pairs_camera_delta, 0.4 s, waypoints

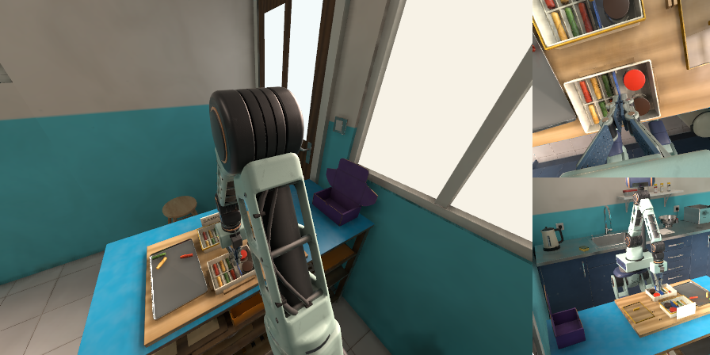R -115 310 671, -1 86 52, 88 -24 42, 1. Base. Camera 687, 0 -86 -51

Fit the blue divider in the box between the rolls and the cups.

position x=-1 y=+12 z=+8 rotation rx=+0.0 ry=+0.0 rz=-0.1 grip=-1 | base forward=+0 left=+0 turn_left=+0.0
